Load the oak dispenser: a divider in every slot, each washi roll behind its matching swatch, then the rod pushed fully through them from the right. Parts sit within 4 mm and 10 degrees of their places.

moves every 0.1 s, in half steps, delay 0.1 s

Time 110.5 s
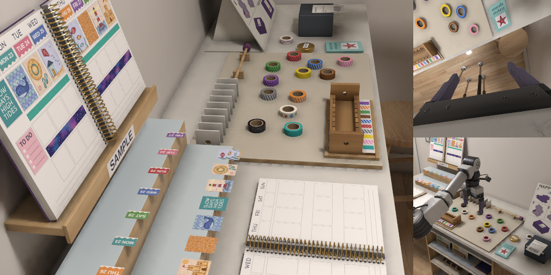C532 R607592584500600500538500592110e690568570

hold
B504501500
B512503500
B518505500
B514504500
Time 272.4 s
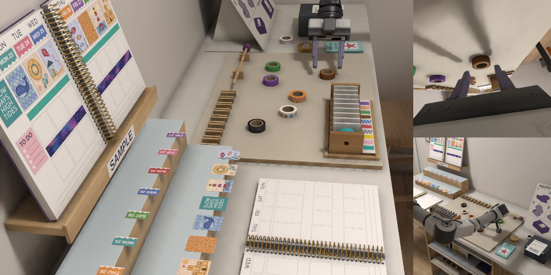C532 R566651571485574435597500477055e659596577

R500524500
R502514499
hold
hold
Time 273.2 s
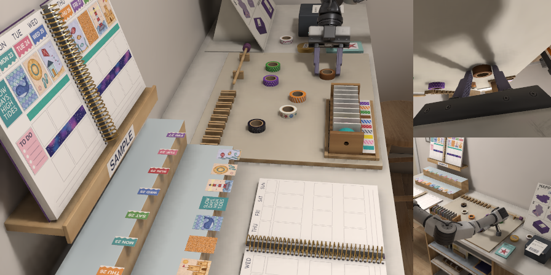C532 R566656571485574435597500477042e658598576

hold
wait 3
R499488498
R499474494504500500500
R499456476516500496500
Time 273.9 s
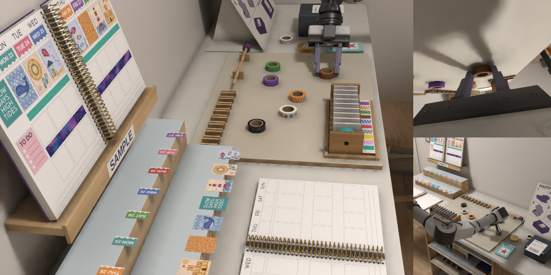C532 R566654571485574435597500477041e658598576

R498446452530500493500
R496444432540500491500
R497446420546500490500
R497446416550500488500
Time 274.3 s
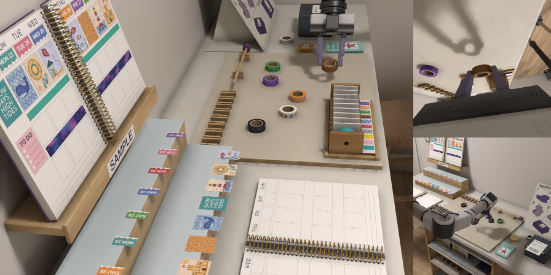C532 R566644560489588454597500477041e662586578

R497446416550500488500
R497452416550500488500
R497464416550500488500e408406496
R497484416550500488500
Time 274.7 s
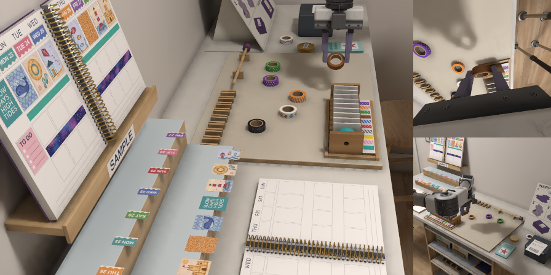C532 R565633542497599489597500477041e653564579

R495498417550502488500
R497506416550502488500
R497506416550500488500
R497504420548500489500
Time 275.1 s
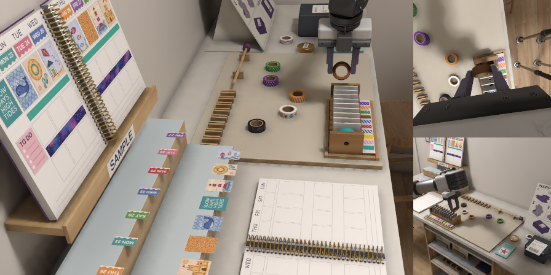C532 R565633525506596526597500477041e624549574

R497504429542500490500
R498506452528500492500
R500508478513500495500
R501506493
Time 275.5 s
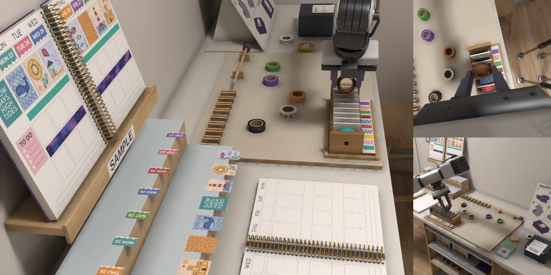C532 R564634512512586550597500477041e593545557

hold
hold
hold
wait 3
R501512506500500500508
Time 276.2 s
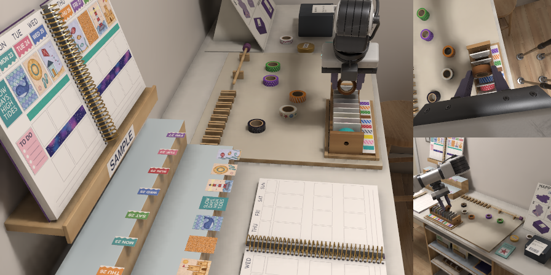C532 R564634512512586550597500477041e591546556

R503522510
R503524505498500501500
R501520497495500503500
R499516494484500504500
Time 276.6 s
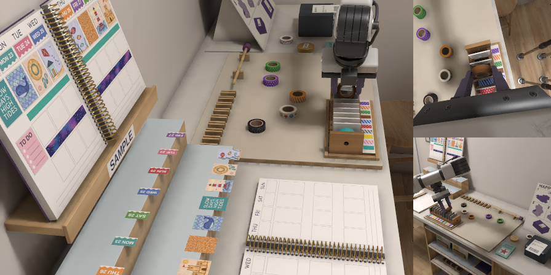C532 R564638513512586549597500477042e591548557

R498514492472500508500
R499510494464500509500
R499506494460500509500
R500502496460500509500
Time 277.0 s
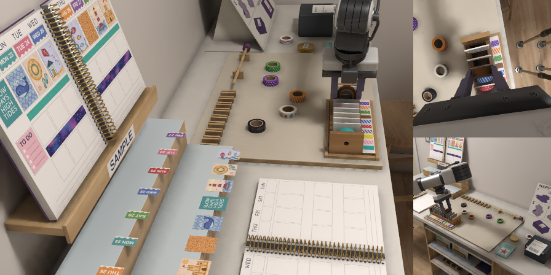C532 R564641511507595531597500477041e600550564

R499502498464500509500
R499506498471500508500e571538538
R500508500478500505500
R500506500486500503500
